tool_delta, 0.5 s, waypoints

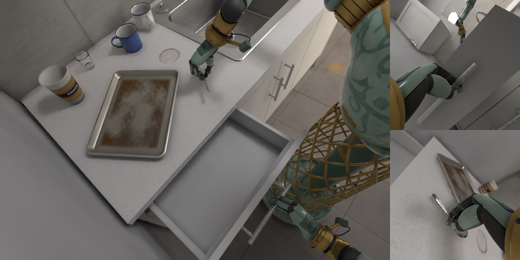R -36 489 461, -2 100 5, -93 0 -36, 0, tips 13 31 104, 18 45 105, 3 42 106. L 149 645 110, -60 61 52, 46 79 -40, 0, tips 13 -38 103, 18 -45 105, 4 -42 103. Camera 1442, -11 87 48, 99 12 0

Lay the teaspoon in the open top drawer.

R681507477500504483500t500502499i500500499m500499499 L500500499500500500501t503478488i499518490m500505497
